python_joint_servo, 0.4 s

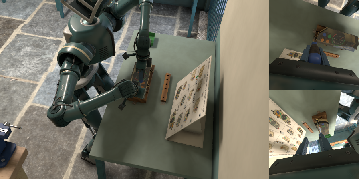R joints 78 75 -59 112 -53 82 -49, 384 -229 250, 0 67 -74, -100 1 1, 42. L joints 138 -7 -118 90 -37 66 84, 356 -94 225, 0 -1 -100, -19 98 -1, 29. Torso joints 381. Base. Camera 668 -1096 1256, -22 64 -74, 93 35 3
right.servo_j([1.364, 1.311, -1.034, 1.963, -0.922, 1.429, -0.852])
right.gripper.move(0.042)
left.servo_j([2.407, -0.123, -2.053, 1.575, -0.643, 1.160, 1.468])
left.gripper.move(0.029)
torso.move(0.381)
base.move(0.000, 0.000, 0.000)

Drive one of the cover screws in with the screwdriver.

left.servo_j([2.504, -0.187, -2.155, 1.565, -0.482, 1.108, 1.973])
left.gripper.move(0.000)
